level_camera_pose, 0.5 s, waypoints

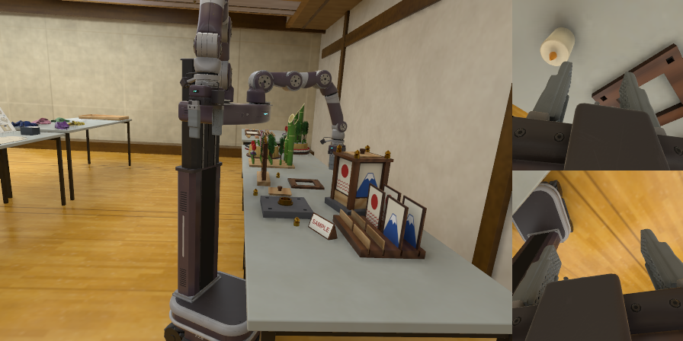R -133 93 871, 0 100 0, -45 0 -89, 94. L 456 337 1703, 0 100 -1, -74 0 -67, 57. Base. Camera 443, 1 22 98, 100 -5 0
R467523468500600500455500411094 L614584676500600499426500433057 B500500500

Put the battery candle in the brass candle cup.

L623584689500600500427500431057
